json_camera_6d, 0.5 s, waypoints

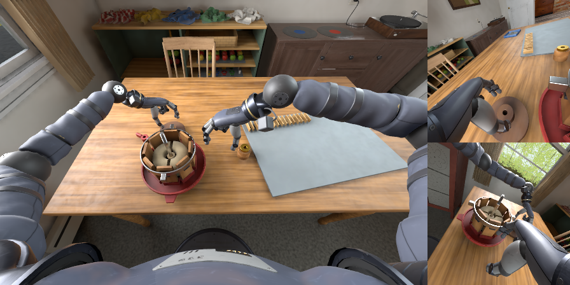R 21 2 485, -13 70 70, -95 -28 11, 68, tips 15 5 125, 24 88 126, 7 88 126, -10 40 66, -21 39 59. L -197 -97 679, 29 69 66, -68 63 -36, 64, tips 15 -7 124, 24 -86 126, 6 -86 125, -10 -40 66, -22 -40 59. Base. Camera 568, 0 -60 -80
{"right": {"position": [0.021, 0.002, 0.485], "rotation": [-0.275, 0.658, -0.701, -0.953, -0.282, 0.108], "gripper": 0.068, "thumb": [0.015, 0.005, 0.125], "index": [0.024, 0.088, 0.126], "middle": [0.007, 0.088, 0.126], "ring": [-0.010, 0.040, 0.066], "little": [-0.021, 0.039, 0.059]}, "left": {"position": [-0.197, -0.097, 0.679], "rotation": [0.669, 0.347, -0.657, -0.684, 0.633, -0.363], "gripper": 0.064, "thumb": [0.015, -0.007, 0.124], "index": [0.024, -0.086, 0.126], "middle": [0.006, -0.086, 0.125], "ring": [-0.010, -0.040, 0.066], "little": [-0.022, -0.040, 0.059]}, "base": [0.000, 0.000, 0.000]}

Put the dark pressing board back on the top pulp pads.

{"right": {"position": [0.100, -0.011, 0.555], "rotation": [-0.556, 0.469, -0.686, -0.803, -0.514, 0.300], "gripper": 0.067, "thumb": [0.015, 0.006, 0.125], "index": [0.024, 0.089, 0.125], "middle": [0.006, 0.088, 0.126], "ring": [-0.010, 0.041, 0.066], "little": [-0.022, 0.040, 0.059]}, "left": {"position": [-0.198, -0.089, 0.694], "rotation": [0.675, 0.340, -0.655, -0.677, 0.638, -0.367], "gripper": 0.064, "thumb": [0.015, -0.007, 0.124], "index": [0.024, -0.087, 0.125], "middle": [0.006, -0.086, 0.125], "ring": [-0.010, -0.040, 0.066], "little": [-0.022, -0.040, 0.059]}, "base": [0.000, 0.000, 0.000]}
